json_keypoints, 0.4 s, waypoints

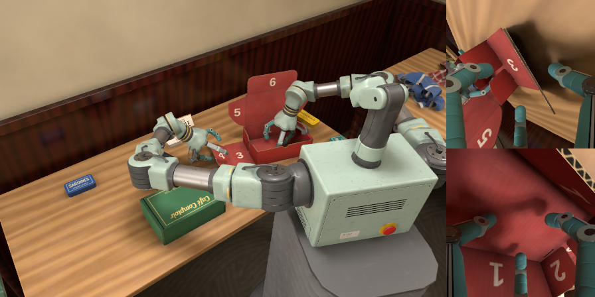R 532 35 809, -2 26 -97, -18 95 26, 74, tips 0 -45 147, 39 22 147, -39 23 146. L 498 286 839, 9 -73 -68, -9 68 -73, 82, tips 0 49 147, 42 -25 146, -42 -24 146. Base. Camera -541 458 1796, 73 -14 -67, -18 -98 0
{"right": {"points": [533.9, 4.0, 925.2, 540.6, -9.5, 797.2, 523.2, 79.7, 821.4], "thumb": [0.0, -45.2, 146.9], "index": [38.9, 22.4, 146.7], "middle": [-38.9, 22.7, 146.5]}, "left": {"points": [487.8, 373.6, 921.0, 494.0, 320.8, 802.0, 502.8, 252.0, 876.6], "thumb": [0.0, 49.5, 146.9], "index": [42.1, -24.5, 146.3], "middle": [-42.0, -24.4, 146.4]}, "base": [0.0, 0.0, 0.000]}

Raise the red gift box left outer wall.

{"right": {"points": [532.9, 2.6, 913.4, 538.2, -7.0, 784.9, 520.8, 81.6, 812.2], "thumb": [0.0, -46.1, 148.2], "index": [39.1, 22.8, 146.9], "middle": [-38.2, 22.5, 145.8]}, "left": {"points": [497.6, 295.0, 920.1, 503.3, 250.4, 797.7, 512.6, 176.6, 867.5], "thumb": [0.0, 49.7, 147.1], "index": [42.4, -24.8, 146.3], "middle": [-42.1, -24.8, 146.6]}}
